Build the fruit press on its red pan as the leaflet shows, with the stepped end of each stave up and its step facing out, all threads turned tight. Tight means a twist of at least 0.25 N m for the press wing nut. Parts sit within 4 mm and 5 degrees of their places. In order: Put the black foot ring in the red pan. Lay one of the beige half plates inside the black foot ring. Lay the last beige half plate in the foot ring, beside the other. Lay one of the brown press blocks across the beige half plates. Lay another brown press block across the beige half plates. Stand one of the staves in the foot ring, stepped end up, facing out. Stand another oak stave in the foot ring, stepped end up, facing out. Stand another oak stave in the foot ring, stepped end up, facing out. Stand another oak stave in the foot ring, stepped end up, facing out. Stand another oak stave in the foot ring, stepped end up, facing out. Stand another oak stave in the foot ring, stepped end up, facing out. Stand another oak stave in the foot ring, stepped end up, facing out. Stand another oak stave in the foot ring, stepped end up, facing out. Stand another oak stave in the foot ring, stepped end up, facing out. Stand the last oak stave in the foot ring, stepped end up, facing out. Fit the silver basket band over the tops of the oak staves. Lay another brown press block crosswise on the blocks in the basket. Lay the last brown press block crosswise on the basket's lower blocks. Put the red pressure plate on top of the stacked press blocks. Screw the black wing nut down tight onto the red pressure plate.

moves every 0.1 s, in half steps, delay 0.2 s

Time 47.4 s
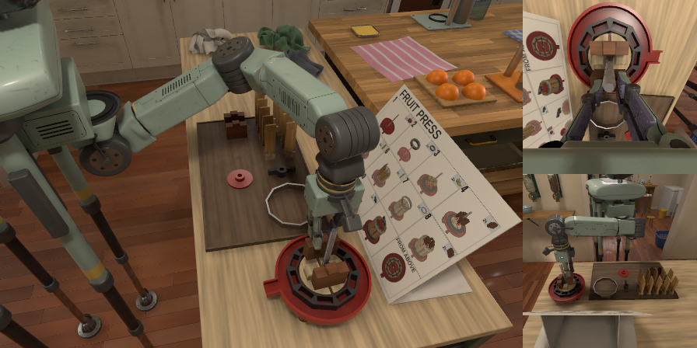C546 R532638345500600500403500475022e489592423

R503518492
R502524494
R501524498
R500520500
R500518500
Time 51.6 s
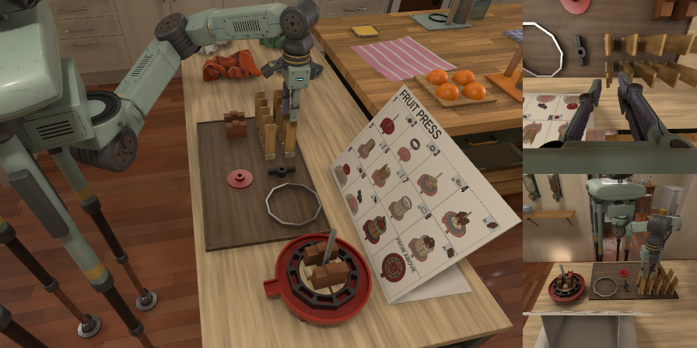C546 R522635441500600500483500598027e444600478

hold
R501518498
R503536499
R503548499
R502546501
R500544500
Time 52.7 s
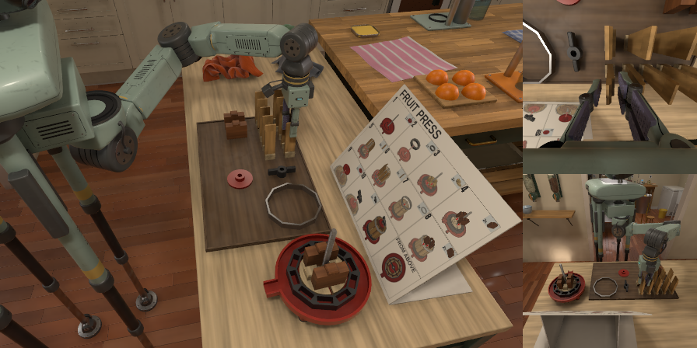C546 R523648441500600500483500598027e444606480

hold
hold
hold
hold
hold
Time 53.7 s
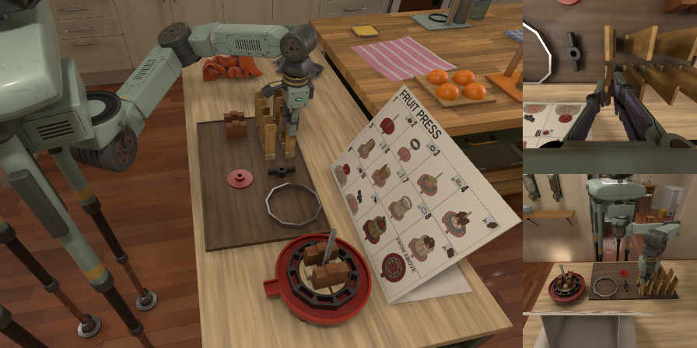C546 R523648441500600500483500598011e444607480

R501462498
R503460488500492500500
R507470474500480500500
R517476447500456500500
R525480419498434499500
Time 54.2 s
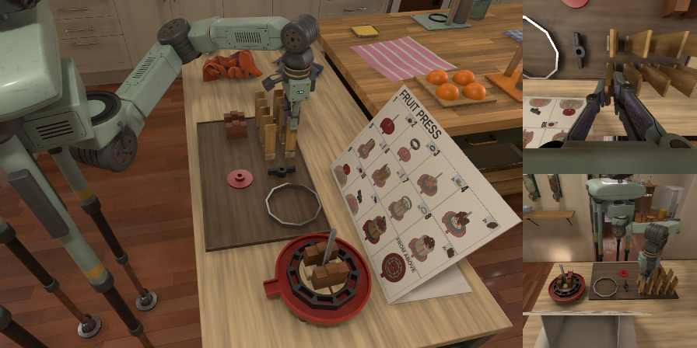C546 R523641438500600500476500597011e446602478

R532484394499418497500
R534486384499408497500
R535486382499404494500e563472443
R537488382498404492500e569488440
R537490379498402492500e573498433
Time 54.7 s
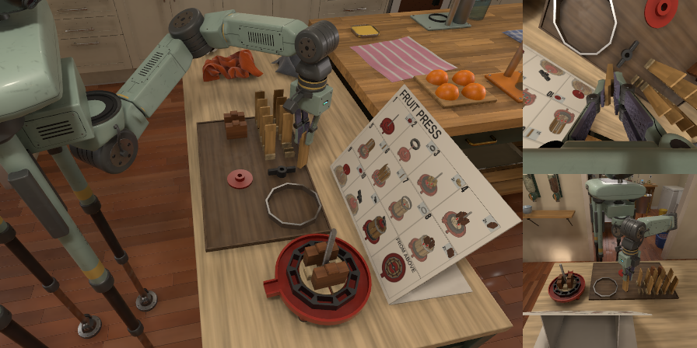C546 R532636409502600500412502548011e460592466

R537492382500404493500e571492422
R537492379500402493500e573494411
R537490379503402492500e566486400
R537490379504400493500e561484385
R536490381504402493500e559496377
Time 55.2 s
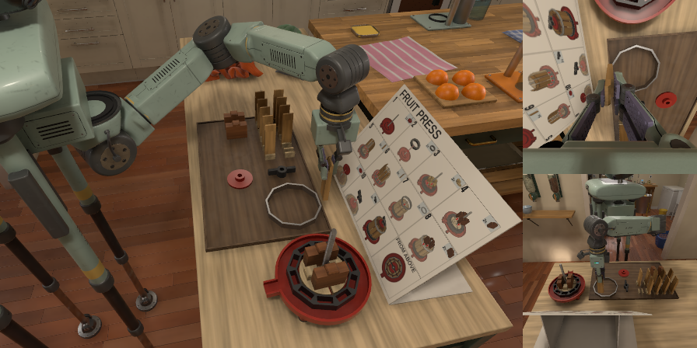C546 R541634381505600505404506472011e479590444

R536490381504404493500e553504368
R537492379505402496500
R537492379507402497500
R533494381506404499500
R521496388504406498500
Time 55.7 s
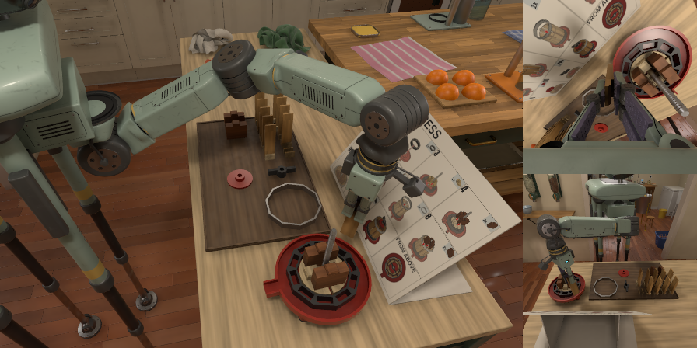C546 R551632349499599513461511409011e492590406

R506498397502406497500
R483500418502416497500
R468502442501428498500
R462506466500444500500
R461506480499460502500e501486532
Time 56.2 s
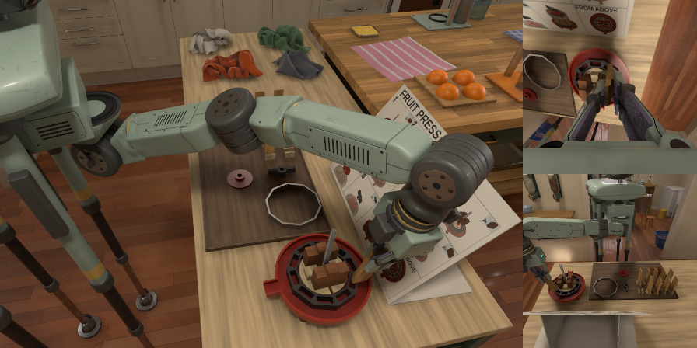C546 R549632324490599510541514410011e490595376

R474502493499478502500
hold
hold
hold
hold
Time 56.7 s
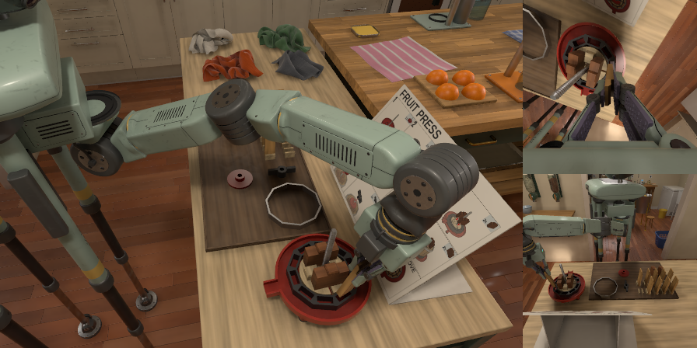C546 R544632322488599508552514416011e491593380

R498508499
R498516499501500498500
R498516499
R500510500
R503506499
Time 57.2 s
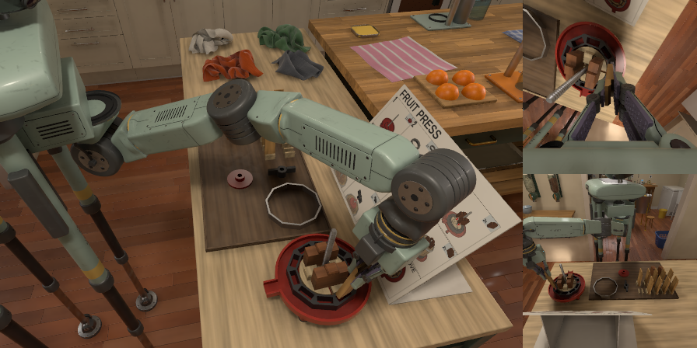C546 R544635322489599509553514416011e491593381

R504504500
R504504500498500499500
R502504501498500496500
R498506503495500492500
R491508506493500488500
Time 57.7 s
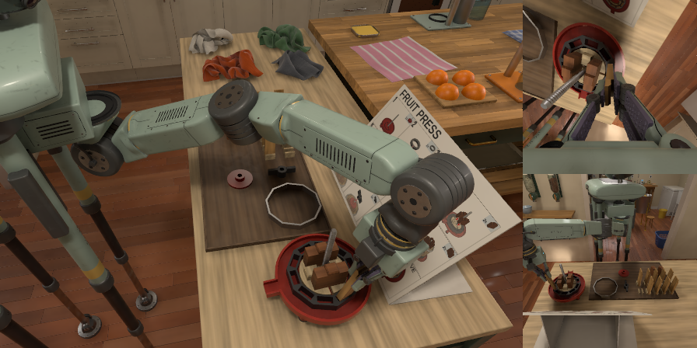C546 R545636322490599508553512416011e492594383

R487510509490500489500
R487512509492500490500
R491514506493500493500
R494514506e503506528
R498512503498500499500e508516514
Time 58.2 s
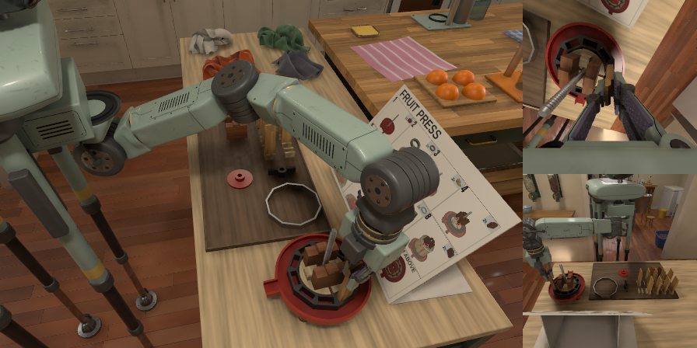C546 R542639324500600501553501415011e492591397

R500510500e508518505
R500506500
hold
hold
hold
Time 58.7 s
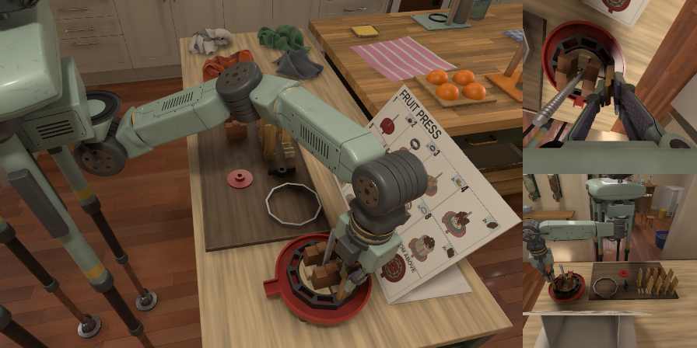C546 R542641324500600501553501415011e493593399

hold
R500502500500498500512
hold
hold
hold
hold
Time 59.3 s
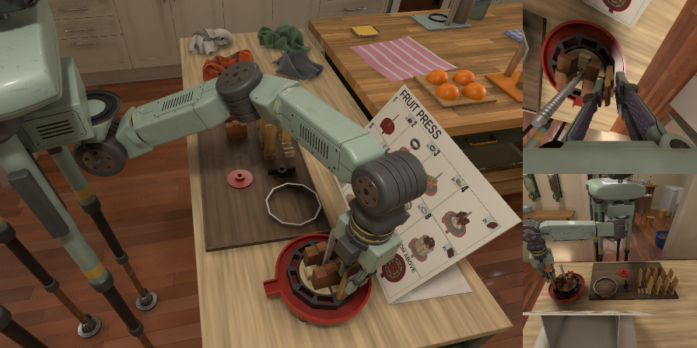C546 R542641324500600501554501416023e493593399

hold
R500486500
R500464500
R501444503500504500500
R500440507500508500500
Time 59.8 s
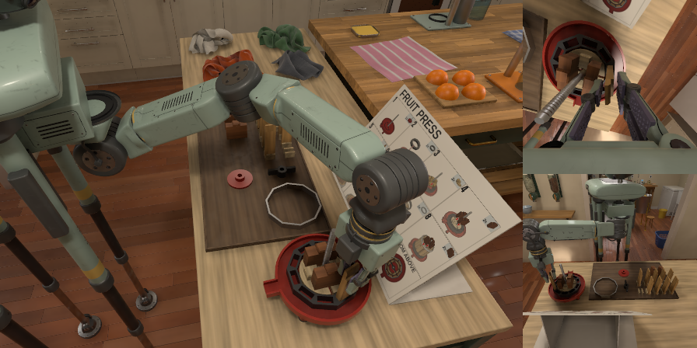C546 R542636324500600500554500416023e493592398

R503438525500526500500
R503436554500554500500
R501444584500578500500
R491458603502592501500
R477478614502600501500
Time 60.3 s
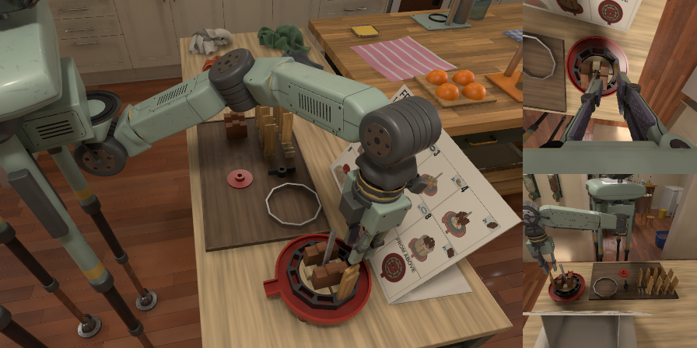C546 R542621337500600500513500401023e490586403

R464496617502604501500
R457510620502606501503
R455518623501608503500
R455524623501608503500
R456526621501606503500
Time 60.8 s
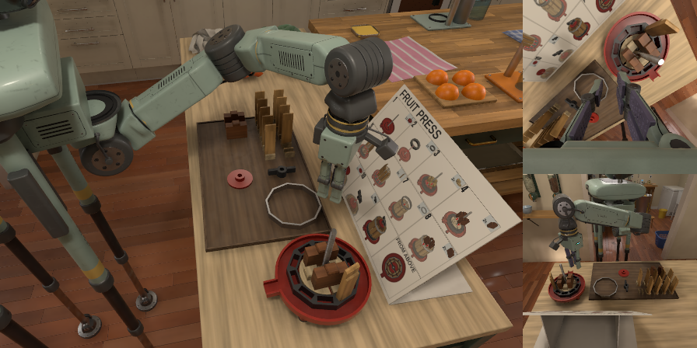C546 R533621365501600500433501425026e483589435

R456524621501606503500e443534604
R457524620502606504500e427514596
R456524621502608504500e416508591
R458524622501608503500e406502585
R459524621501606503500e411518576
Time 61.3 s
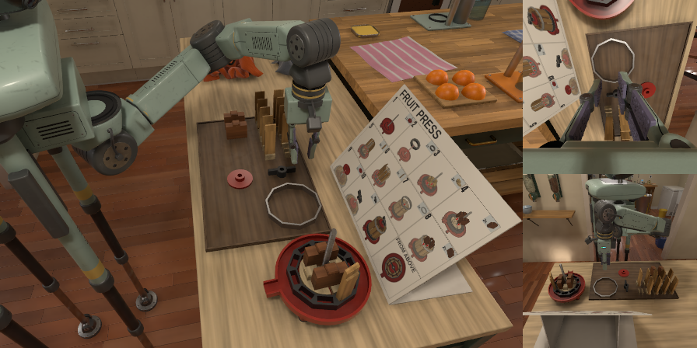C546 R521627400501600500403501522026e467597462

R459522616502604501500e416524565
R460522615502602501500e411518557
R461520610503598502500e404494543
R465518596501586503500e411490531
R473514573501566503500e432488518
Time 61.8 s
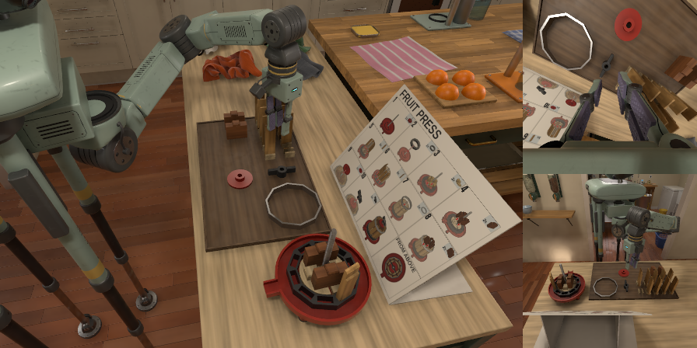C546 R510633430501600500458500591026e442600479

R485508545502542501500e460494510
R493504522
hold
R500500500500500500500
hold
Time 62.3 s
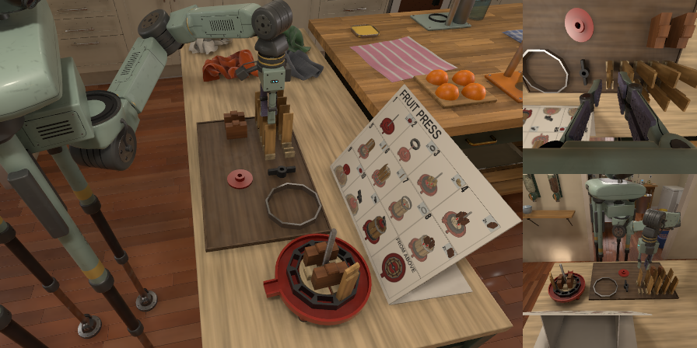C546 R507634438500600500483500598026e432599482

R501508498
R503526499
R504540500
R502546501
R500544500
R500540500
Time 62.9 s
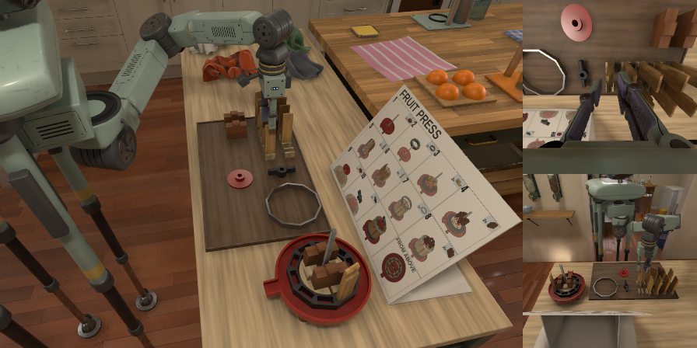C546 R508642438500600500482500598026e433603483

R500532500
hold
R500504500
hold
R500500500500500500474
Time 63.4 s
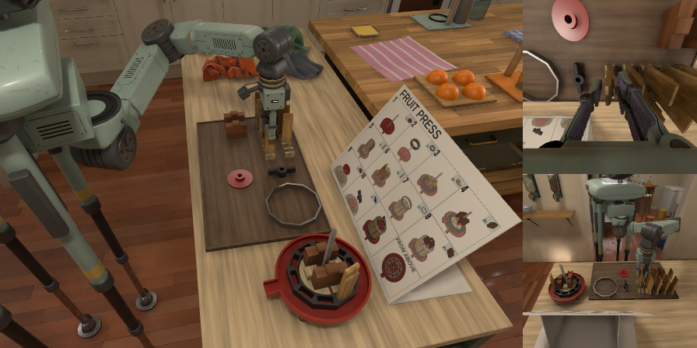C546 R508648438500600500482500598026e432606484

hold
hold
hold
hold
hold
hold
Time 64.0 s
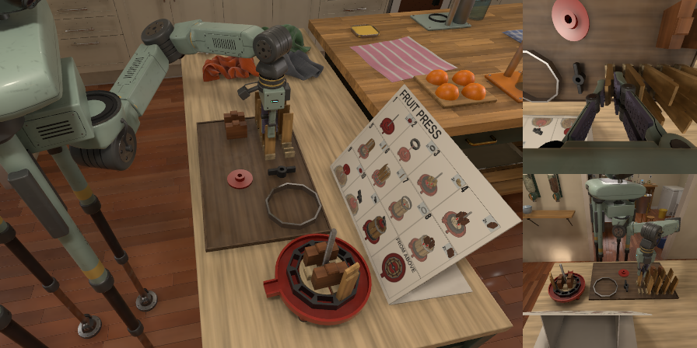C546 R508648438500600500482500598012e432606484

hold
hold
hold
R500480500
R501462498500498500500
